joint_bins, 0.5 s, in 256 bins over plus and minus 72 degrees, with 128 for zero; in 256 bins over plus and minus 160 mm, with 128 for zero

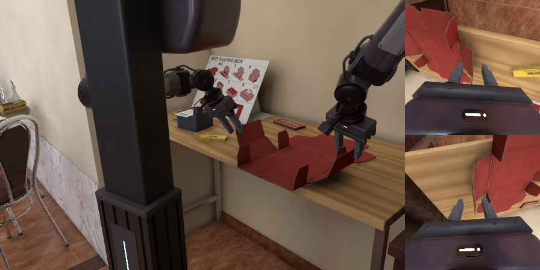R joints 9 89 -64 122 -10 -29 113, 344 -327 117, 44 8 -89, 25 94 21, 44. L joints -20 -2 -7 109 -35 -62 26, 398 59 97, 34 -36 -87, 28 92 -27, 44. Torso joints 888. Base. Camera -562 -536 481, 75 57 -33, 59 -80 -6

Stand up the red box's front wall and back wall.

137 125 137 128 100 129 120 101 110 164 97 139 186 160 91 103 128 128 128 128
